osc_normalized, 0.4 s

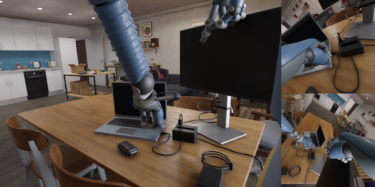R 484 -356 1189, 0 0 -100, 100 0 0, 0, tips 56 123 152, 49 169 198, 9 64 103, -19 60 95. L 702 -164 765, 3 -3 -100, -78 62 -5, 0, tips 56 -124 151, 51 -176 193, 9 -64 103, -18 -60 95. Camera 98 273 1125, 83 -51 -21, -53 -85 -5

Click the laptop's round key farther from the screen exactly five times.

[0.003, 0.001, -0.001, 0.000, 0.000, 0.000, 1.00, 0.000, 0.000, 0.000, 0.000, 0.000, 0.000, 0.000, 0.000, 0.000, 0.000, 0.000, 0.000, 0.007, 0.000, 0.056, 0.000, 0.000, 0.000, 1.00, 0.000, 0.000, 0.000, 0.000, 0.000, 0.000, 0.000, 0.000, 0.000, 0.000, 0.000, 0.000]
